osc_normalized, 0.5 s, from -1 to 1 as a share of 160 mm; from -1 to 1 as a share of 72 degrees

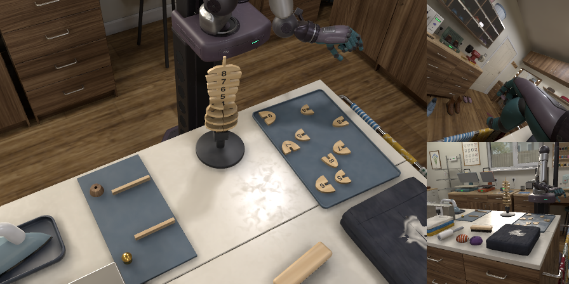R 423 264 1052, 40 49 -78, 44 64 63, 35, tips 15 12 125, 15 81 126, 7 44 74, -10 41 66, -22 40 60. Base. Camera 1203 -714 1950, -56 34 -75, 51 86 1

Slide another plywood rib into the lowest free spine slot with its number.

[0.030, -0.238, -0.147, -0.150, -0.191, 0.355, 0.26, 0.000, 0.000, 0.000, 0.000, 0.000, 0.000, 0.000, 0.000, 0.000, 0.000, 0.000, 0.000, 0.000, 0.000, 0.000, 0.000, 0.000, 0.000]
